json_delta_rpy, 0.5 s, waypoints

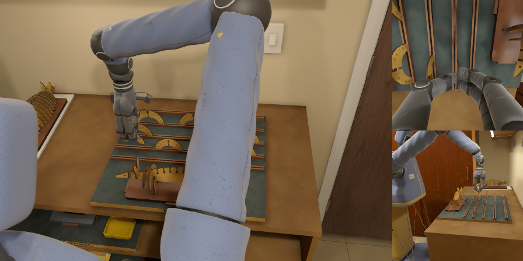R 752 75 98, -6 -1 -100, -100 5 6, 0, tips 0 -11 176, 15 9 178, -15 9 177. Base. Camera -147 -307 905, 75 14 -65, 15 -99 -4

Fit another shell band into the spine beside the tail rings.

{"arm": {"position": {"x": -60.0, "y": -106.4, "z": 61.7}, "rotation": {"roll": 0.2, "pitch": 0.7, "yaw": -31.7}, "thumb": {"thumb_x": 0.0, "thumb_y": 27.8, "thumb_z": -15.6}, "index": {"index_x": 0.0, "index_y": -20.9, "index_z": -10.7}, "middle": {"middle_x": 0.0, "middle_y": -22.0, "middle_z": -11.0}}, "base": {"forward": 0.0, "left": 0.2, "turn_left": 0.0}}
